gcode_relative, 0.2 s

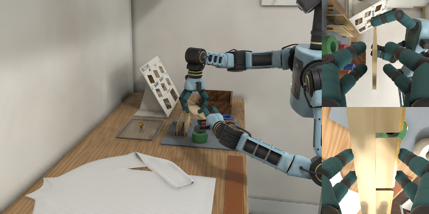R 510 -20 174, 1 1 -100, -87 -50 -1, 55, tips 19 -35 131, 19 36 131, -19 36 131, -19 -35 131. L 457 71 170, 49 -87 0, 0 0 100, 24, tips 19 20 131, 19 -20 131, -19 -20 131, -19 20 131. Base. Camera 349 1396 629, 20 -93 -30, -98 -21 0

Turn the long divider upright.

T1 G91 G1 X0.0 Y0.0 Z0.0 A0.0 B0.0 C0.0 S40.5
T2 G91 G1 X0.5 Y-1.0 Z-0.2 A0.0 B0.0 C0.0 S24.3
